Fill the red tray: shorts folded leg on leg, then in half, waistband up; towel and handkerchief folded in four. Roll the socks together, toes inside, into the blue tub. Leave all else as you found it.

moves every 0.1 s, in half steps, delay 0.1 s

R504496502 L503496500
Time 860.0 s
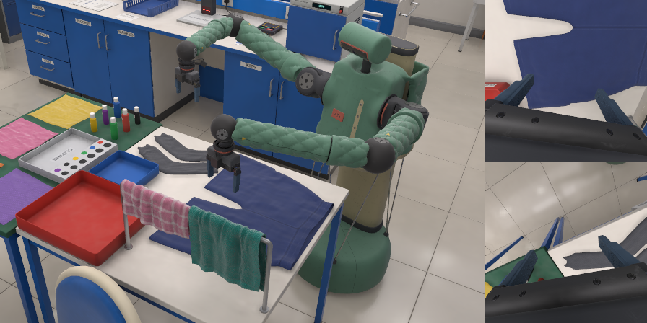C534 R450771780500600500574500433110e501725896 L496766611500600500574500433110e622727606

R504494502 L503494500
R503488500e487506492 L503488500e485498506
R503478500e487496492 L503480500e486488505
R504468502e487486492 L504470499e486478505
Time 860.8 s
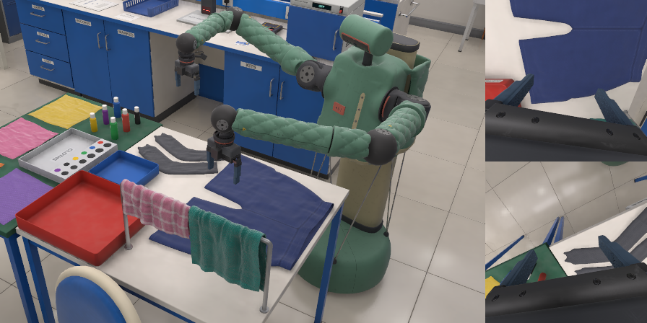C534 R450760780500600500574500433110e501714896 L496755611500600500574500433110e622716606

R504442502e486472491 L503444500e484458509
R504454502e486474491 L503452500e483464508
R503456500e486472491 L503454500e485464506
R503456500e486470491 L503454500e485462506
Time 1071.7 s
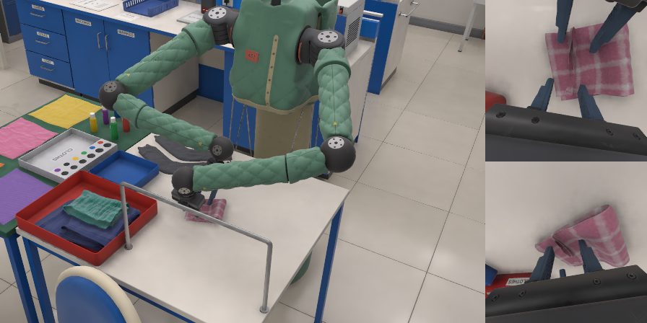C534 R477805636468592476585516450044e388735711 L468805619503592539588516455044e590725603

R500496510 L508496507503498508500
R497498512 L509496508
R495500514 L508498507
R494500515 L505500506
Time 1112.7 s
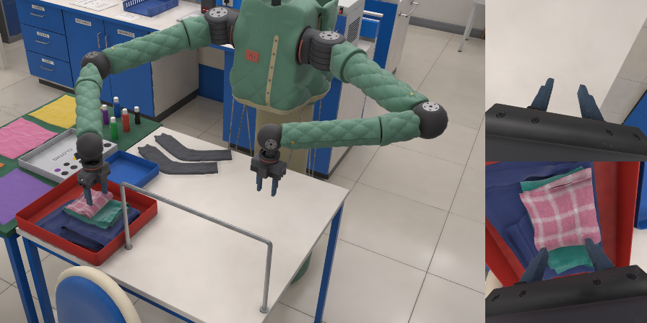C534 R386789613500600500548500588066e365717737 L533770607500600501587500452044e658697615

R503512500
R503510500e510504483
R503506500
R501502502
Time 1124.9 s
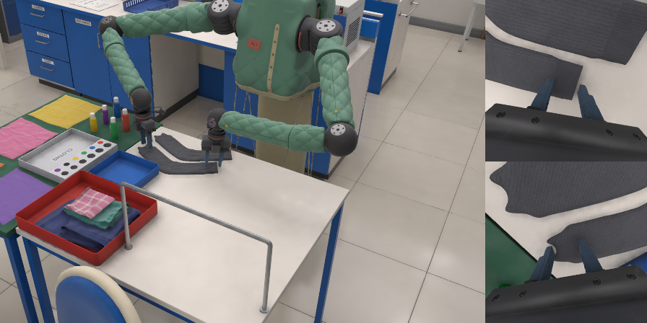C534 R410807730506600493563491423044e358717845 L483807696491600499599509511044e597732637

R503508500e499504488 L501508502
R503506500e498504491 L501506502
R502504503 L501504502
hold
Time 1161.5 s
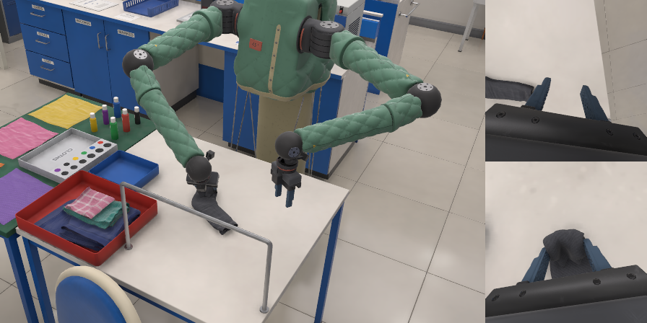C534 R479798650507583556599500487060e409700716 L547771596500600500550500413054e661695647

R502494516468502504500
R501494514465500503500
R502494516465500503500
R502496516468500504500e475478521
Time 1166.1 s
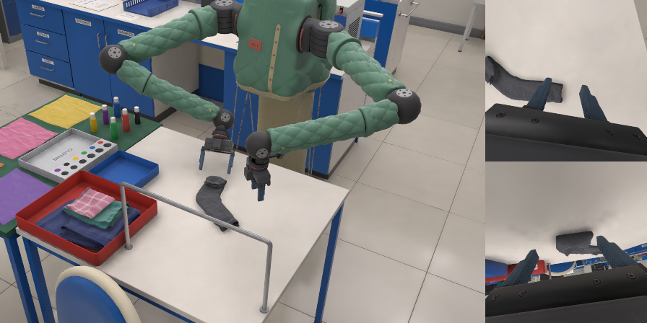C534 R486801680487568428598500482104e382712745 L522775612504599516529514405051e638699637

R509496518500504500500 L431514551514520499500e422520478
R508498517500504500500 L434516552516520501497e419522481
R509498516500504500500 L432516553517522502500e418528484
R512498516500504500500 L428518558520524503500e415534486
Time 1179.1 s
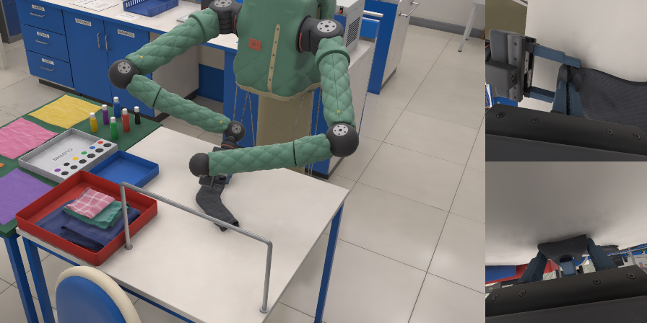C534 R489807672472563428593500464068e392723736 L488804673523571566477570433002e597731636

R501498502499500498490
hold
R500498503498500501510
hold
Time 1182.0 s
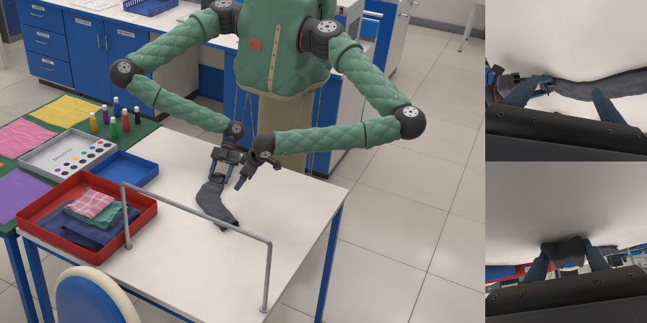C534 R489808671472563427594500465058e392723737 L515789648461588527465513407102e662717650

L543506491489494523503
L531504495493496518500
R498498501499500498503 L523504498494496512500
L512500499
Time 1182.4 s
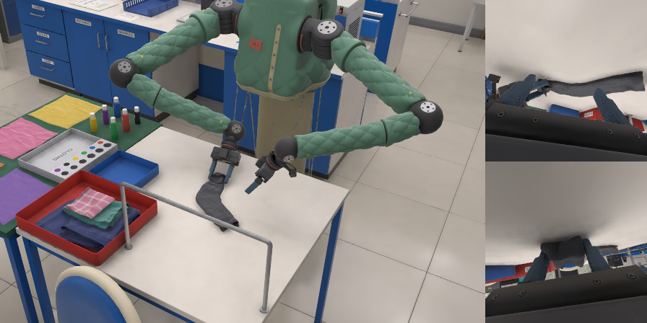C534 R489808671472563427593500465058e391724737 L523790646447582520467502406105e674716658

hold
R500496503500500500497
hold
hold
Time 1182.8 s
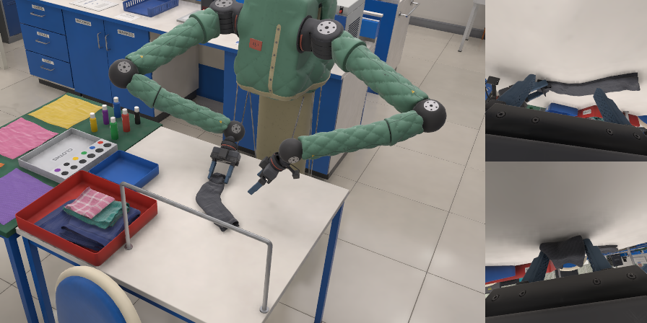C534 R489807671473563427594500465061e391724737 L524791645446582519468500405105e675716658

R500498503
hold
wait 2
R500496503504500499503
R498494501508500497500
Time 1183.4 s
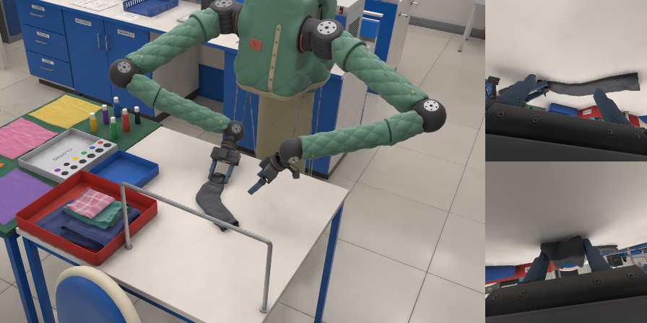C534 R489807672473564428594500465058e391723737 L524791646446582519468501405105e675716658

R498492501514502495500e495478496
R498490501520502493500
R500488500526500491497
R497488500527500490500
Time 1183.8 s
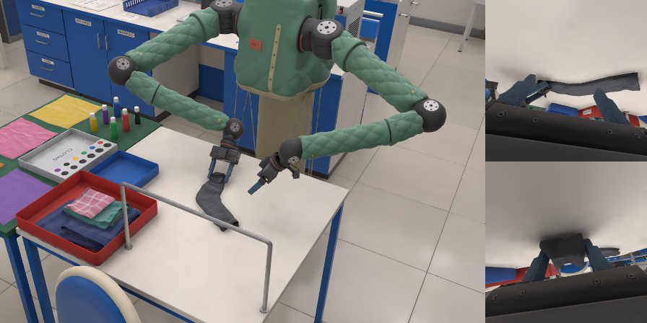C534 R489806671475572436593500464061e390719737 L524791646446582519468501405105e675716658

R497488500529500489500e493472500
R497488500529500489500e495466496
R498488497529500489500
R498486497530500490500
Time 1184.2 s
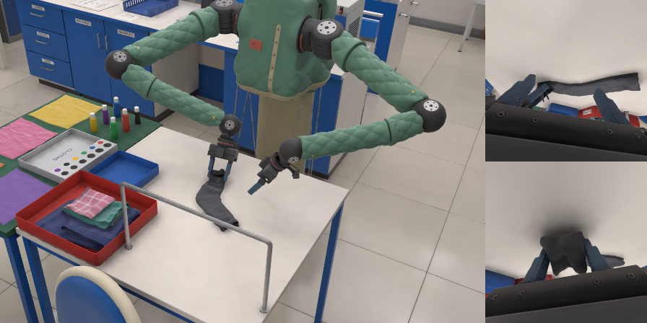C534 R488804671481586452593500464058e388712738 L524791646446582519468501405105e675716658

R496488498530500490500
R498488497529500489500
R498488497529500489500e502482493
R496488495529498489500e506484491
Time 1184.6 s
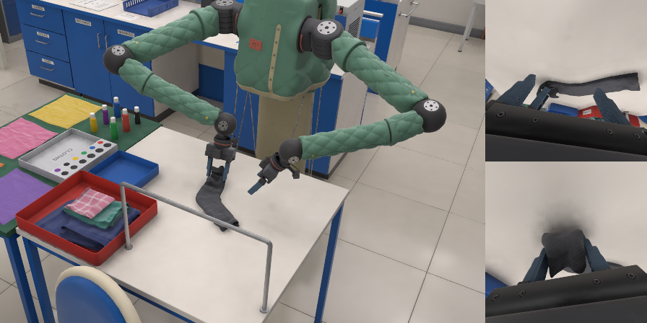C534 R488802669489596473593501464058e387707737 L524791645446582519468501405105e675716658

R495488494529498489500e506490491
R496490495529500489500 Le492498493
R498490494529500489500
R498492494529500489500
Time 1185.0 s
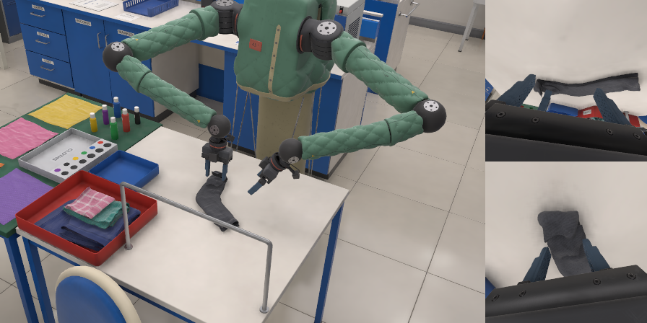C534 R487800668497600494594500465058e388705736 L524791646446582519468501405105e675715658

R498496497530500490500
R496492495530500490500
R498492494529498489500
R496494495529498489500
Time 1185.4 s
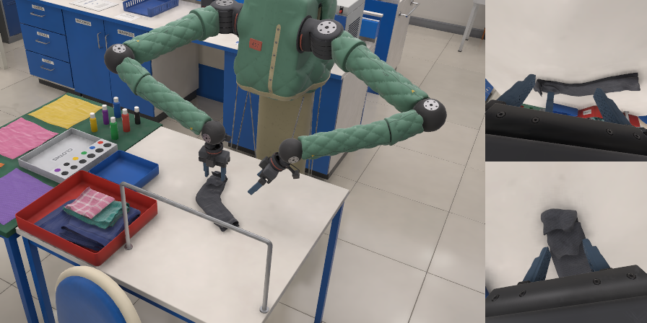C534 R487799666506599516594500465058e390708734 L524791646446582519468501405105e675715658

R495494494527500490500
R497496492529500489500
R498498494530500490500e531524475
R497498492530500490500
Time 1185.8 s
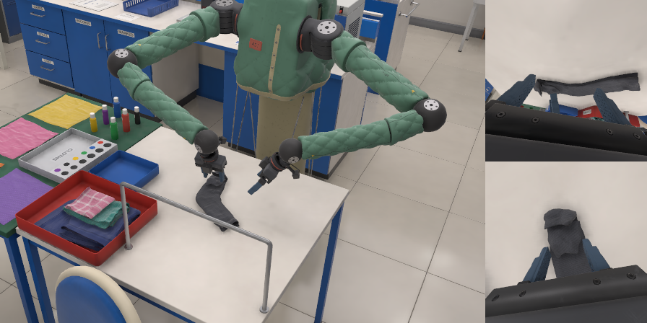C534 R486799664514592537594500466058e394712730 L524791646446582519468501405105e675715658

R495498494527498490500
R496500495527498490500
R495500494530500490500
R497502492530500490500
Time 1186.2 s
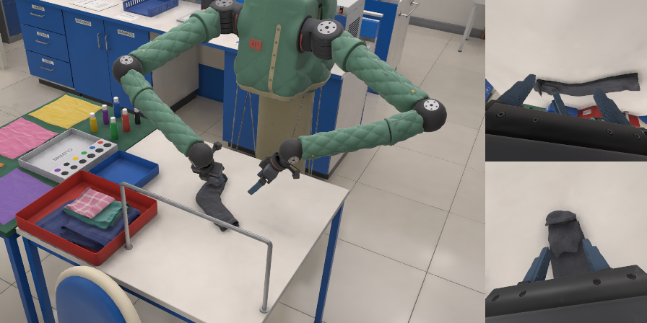C534 R485799662520581556594500466058e400718726 L524791646446582519468501405105e675715658

R495504494528500491500
R495502494528498491500e549532469
R498504494529498489500e552534469
R498504494529500489500
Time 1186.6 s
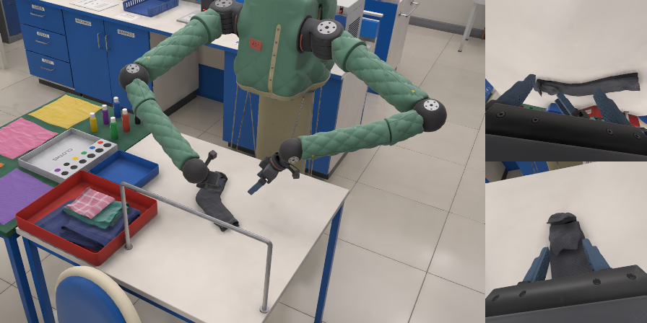C534 R484800660525565572594500467058e408724722 L524791646446582519468501405105e675715658

R496506495526500491500
R498506497522498493500e550518473
R496504498516498495500e546502468
R497500500510500497500
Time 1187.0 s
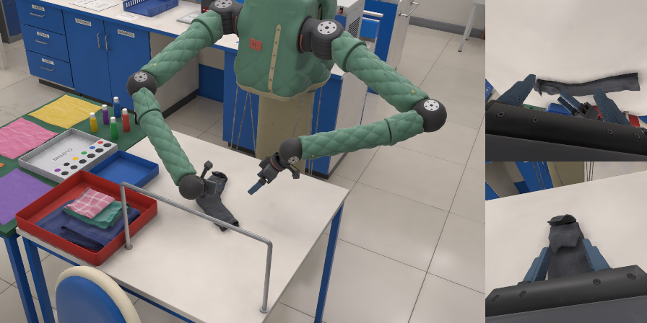C534 R484802658529549583594500467058e415727717 L524791645446582519468501405105e675715658

R498498501504500499500e525504484
R500498503e522504486
Re519504488
hold
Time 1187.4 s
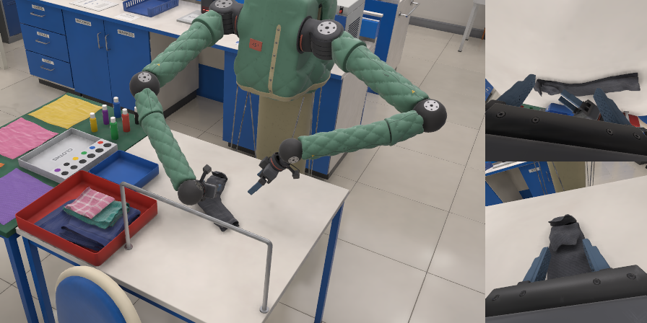C534 R484802658529545584594500467058e416726716 L524791646446582519468501405105e675715658

R500496503500500500503
R498490501496500501500
R496482498491498502506
R493472498485496504500 L498496504
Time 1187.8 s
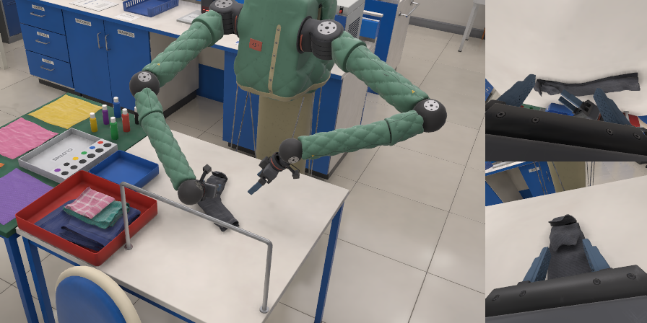C534 R484801658529547583595500467064e415724717 L524791645446582519468501405105e675715658

R492466496480496507505
R490460497474496509500 L498494504
R491460502472496509500 L496494505
R489464506470494507500e476456508 L496494505
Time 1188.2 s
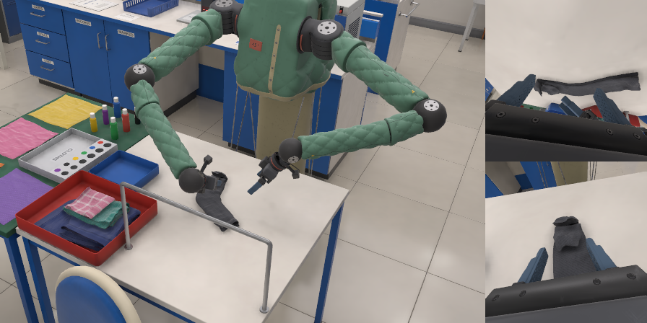C534 R482795657523561576596500470069e408715719 L524790646446582519468501405105e674715658

R488472511471490504504e477460509 L495494506498500497503
R485478521471486504500e474464515 L494494505498500494500
R483478528471486504500 L492494506498500494500
R479478533472488503500 L492494509498500494500
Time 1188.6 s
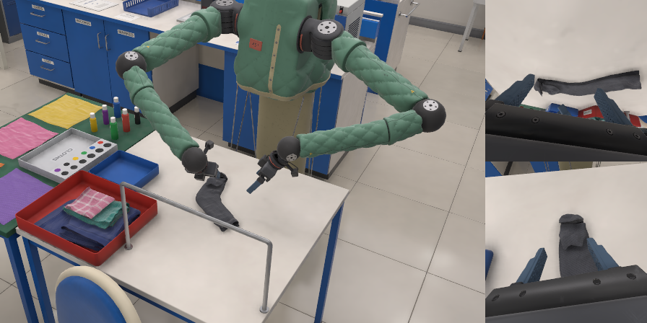C534 R479789659515577562598499479073e399705724 L523790646448584518468501405108e673715657

R479480538471486501504 L490492510496500495500
R478482544472486503500 L488492511496500495500
R477484547471486504500 L488494511498500494500
R477486547471486504500e459474543 L486494511497500492500
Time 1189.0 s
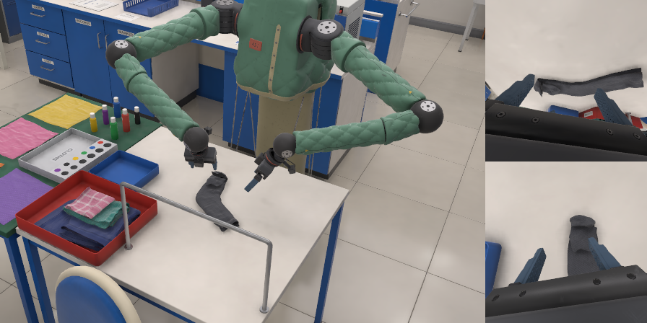C534 R475786667507589545599498489077e389698734 L521789648451586516468500405108e670715655

R477488547472486503503e461476544 L484494512497500492500
R479492545472486503500e462484546 L482494513498500494500
R482494543472486503500e467486542 L484496515498500494500
R485496541474484499500 L480496517496502491500e461504477
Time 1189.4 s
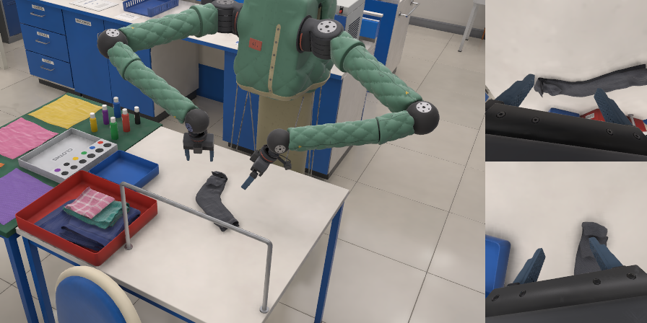C534 R470784678500597523600500501080e380692745 L517788650456589515468500405108e665716652

R485498541476482495504 L477498519494502485500e449502471
R486498538478480494500 L468494521494500482500
R488506541478478494500 L465500526494500482500
R490504540476478495500 L460498530494500482500
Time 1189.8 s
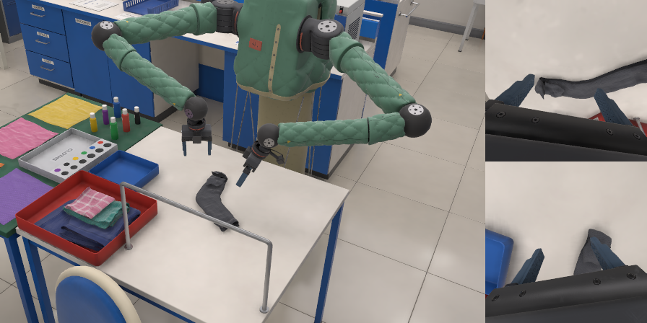C534 R468784685501600508599498514084e372692757 L512788654466593512467500406108e654716646

R491504542476480495504 L458498534494500482500
R491504542478480494500 L453496535494500482500
R491506539478478494500 L453496535492500483500
R492508536477478492500 L452496533492500483500e405500469
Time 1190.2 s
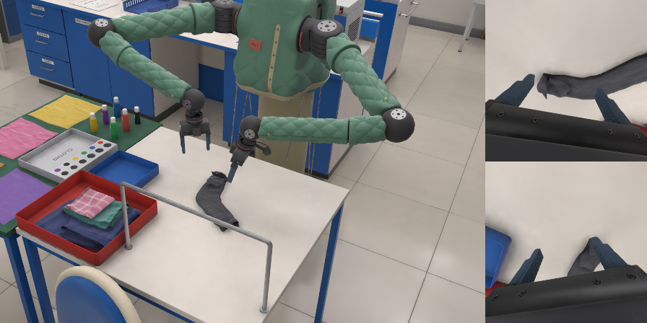C534 R466786693505600492595498530088e365694771 L503788661478597507467500406108e636718639

R489508533478480494500 L452498533494500482500
R487506530481486494500 L450508530494500482500
R487506527484490495503 L447520527491500482500
R490506520489494496500 L460540517491500484500
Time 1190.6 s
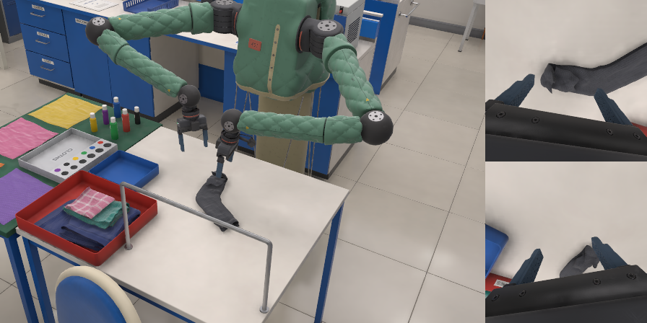C534 R463788700512596476590500543088e360698785 L491790668493600501467499406108e615718634

R493504510 L476556511493500488500
R501500504497500500500 L491560504495500494500e460526503
L501552502496500498500
L506540501
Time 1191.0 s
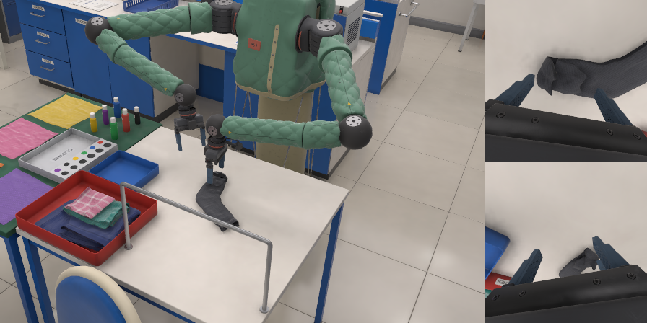C534 R462789702513596474590500544091e359698789 L487801669499600498467497406108e606723635

L504532502498500501500
L500512500
hold
L501498502
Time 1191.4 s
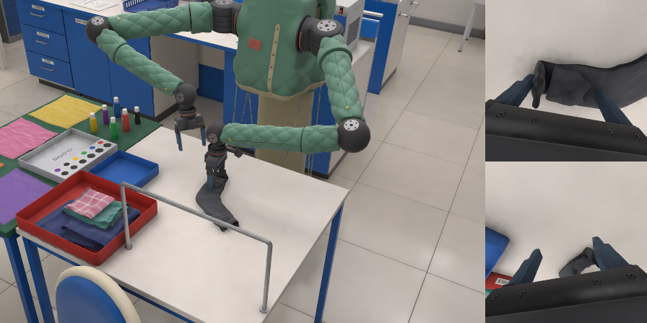C534 R462789702513596474590500544091e359699789 L487807669499600497467496406108e606725635

hold
hold
hold
R504498499 L503496500
L504496499
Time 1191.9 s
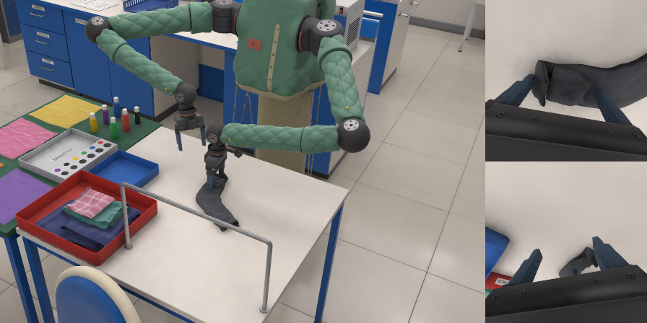C534 R462789702513596474590500544091e359699788 L487807669499600497467496406108e606726635

hold
hold
hold
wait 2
L505498506500500500489
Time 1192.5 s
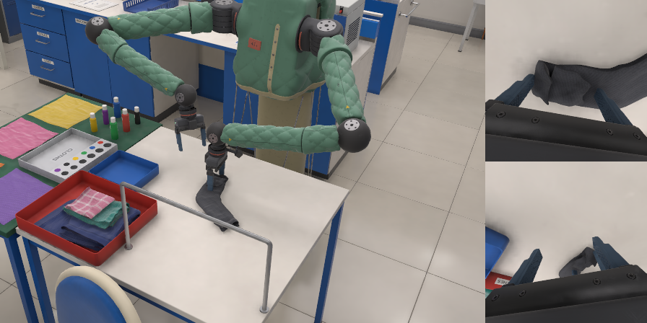C534 R462789701513596474590500544091e359699788 L488807669499600497467496406108e607725635

L506498511498500501478
L507498512
L506498511500500500475
L506498511
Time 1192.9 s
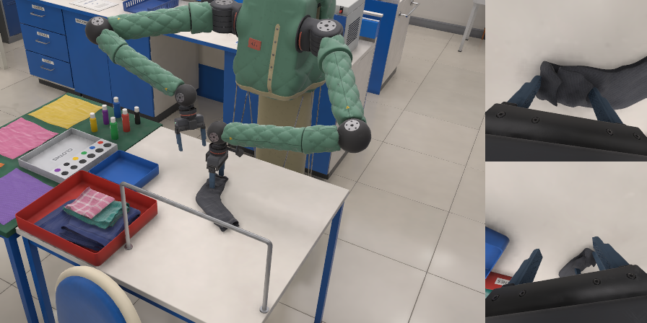C534 R462789701513596474590500544091e359699788 L488807671498600496467496406075e607726635

L507498512500502500488
L507498512497502500500
L507498512497500500489
L507498512
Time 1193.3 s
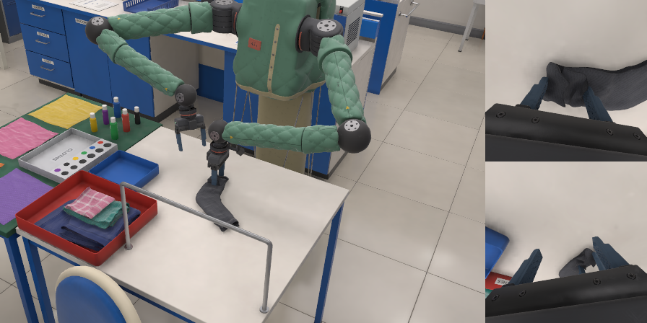C534 R462789701513596474590500544091e359699788 L489807673498600495466495406052e607726635

L506498511
hold
hold
hold
L504498505500500500491
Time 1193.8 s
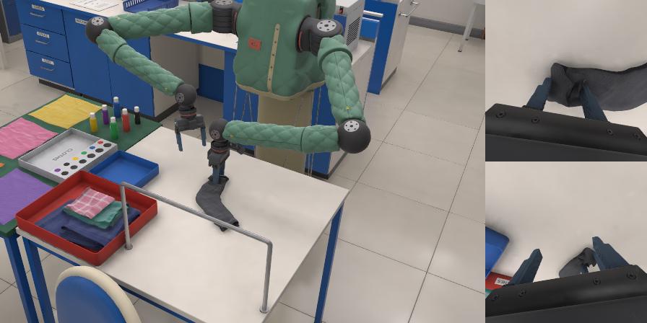C534 R462789701513596474590500544091e359699788 L490807674499600495466495406052e607727636

L504498509500500500481
L506498511
L504498509500500503488
L504498509
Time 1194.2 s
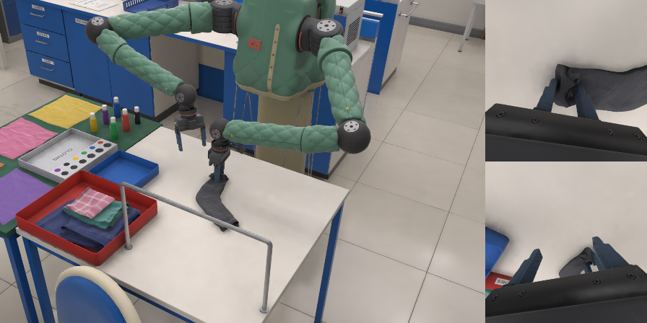C534 R462789701513596474590500544091e359699788 L490807676498600495467495406023e607727636

L504498509500500500490
L504498509
L504498509
hold
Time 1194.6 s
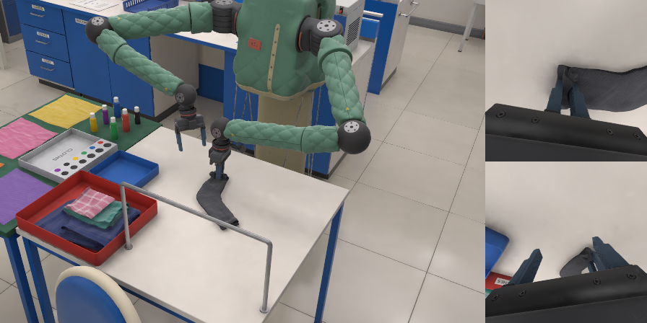C534 R462789701513596474590500544091e359699788 L491807678498600495467495406014e607728636

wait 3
L503496500500500500493
L503496500500500500493
L503498500500498500493
hold
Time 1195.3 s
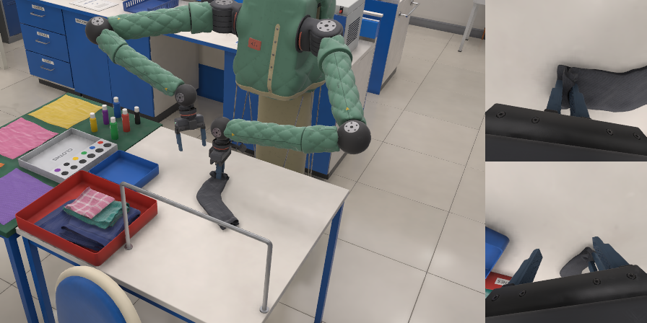C534 R462789701513596474590500544091e359699788 L491807678498600495467495406014e607728636

hold
hold
hold
hold
L501492502504502499500
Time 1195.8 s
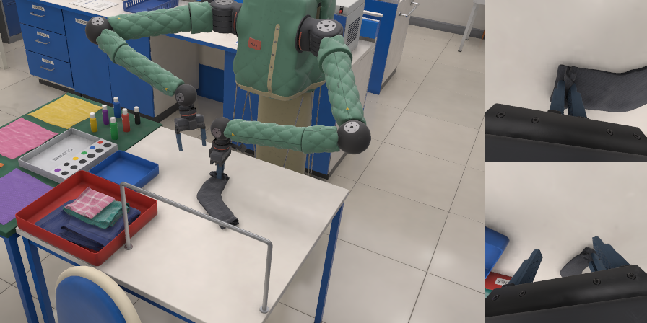C534 R462789701513596474590500544091e359699788 L491807678498600495467495406008e607728636

L501488502509502498500
L500482497512500496500
L500480497518500494500e496488495
L499478496522500493500
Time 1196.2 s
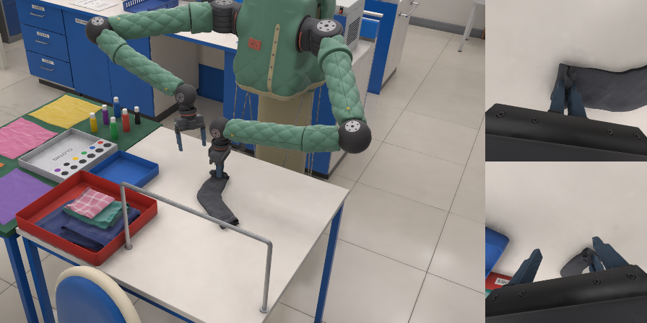C534 R462789701513596474590500544091e359699788 L491804677501600504467504406007e607726635

L500478493526500491500
L498480491526500491500
L497482490527500493500
L499486488528500491500
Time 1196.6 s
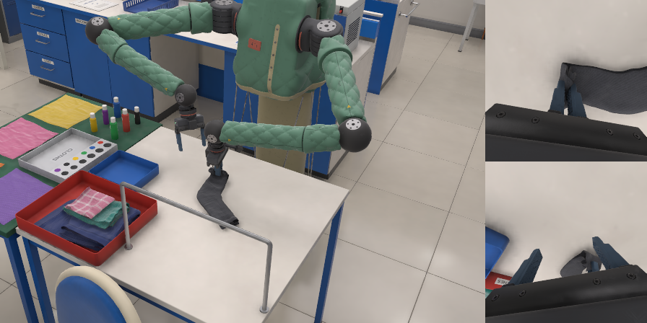C534 R462789701513596474590500544091e359699788 L490800675508597523468524409007e607725635

L498488487527502490500
L498494487526502491500
L496498485526500491500
L496498485528500491500
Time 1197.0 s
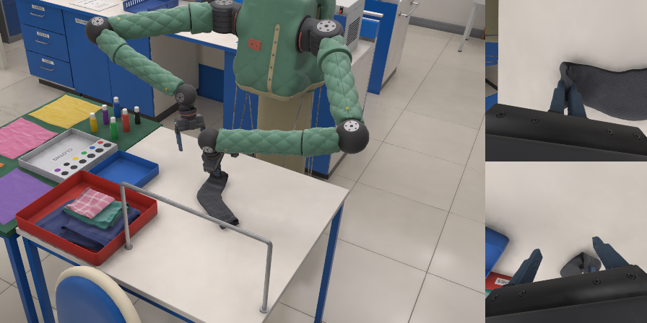C534 R462789701513596474590500544091e359699788 L489799672515590542470544416007e605728636

L496500485526500491500
L498502484526500491500
L496504485526500491500e466520505
L496506485524500492500e466520505
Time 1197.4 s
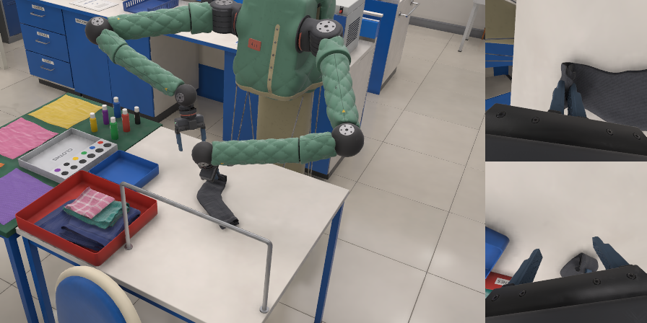C534 R462789701513596474590500544091e359699788 L488800668521577560474564428007e601732637

L498508487520500493500e469520505
L498508491515500494500
L499506496510500497500
hold
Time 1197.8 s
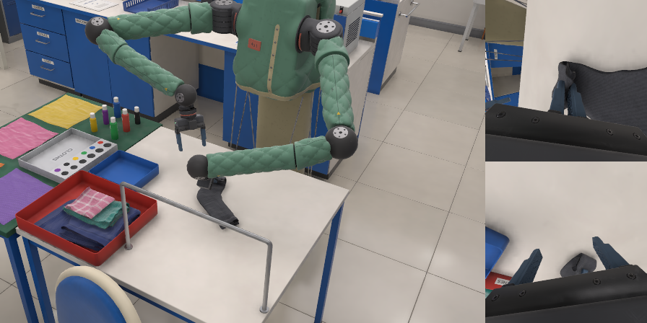C534 R462789701513596474590500544091e359699788 L487802666524570567476571434007e597735638

hold
hold
hold
hold
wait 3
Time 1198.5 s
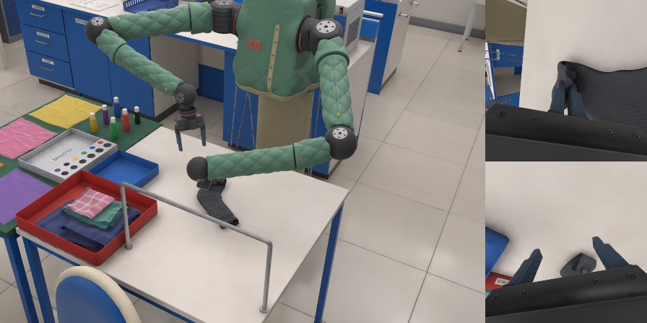C534 R462789701513596474590500544091e359699788 L487802666524570568476572434007e597735638

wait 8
L502498499497500500500
L500498497494500502507
L501496494488500504500
L501498492482500506520
L499498488478500507500
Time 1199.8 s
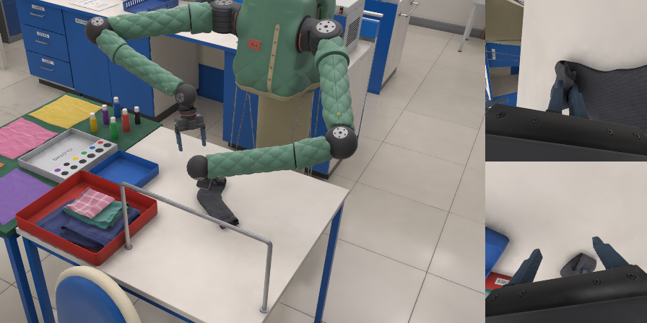C534 R462789701513596474590500544091e359699788 L487802665522574563475567430024e598733637

L498496487474500509508
L495494484473500510500
L496496481474500509507
L496496481474500509500e498478494
